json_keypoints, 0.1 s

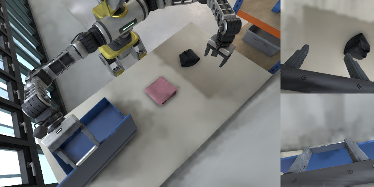R 546 -490 368, 89 10 -45, 11 -99 0, 80. L 530 220 181, -1 0 -100, -100 -1 1, 85. Base. Camera 724 -338 883, -39 19 -90, 63 77 -11
{"right": {"points": [440.0, -501.5, 421.7, 540.9, -440.1, 367.5, 551.9, -539.4, 367.5]}, "left": {"points": [531.0, 220.0, 301.3, 477.6, 219.5, 181.6, 583.0, 220.3, 181.0]}, "base": [0.0, 0.0, 0.000]}

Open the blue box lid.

{"right": {"points": [452.1, -497.6, 420.3, 553.1, -423.3, 370.1, 567.7, -546.4, 370.4]}, "left": {"points": [530.8, 220.8, 301.3, 477.3, 220.1, 181.6, 582.8, 220.8, 181.0]}}
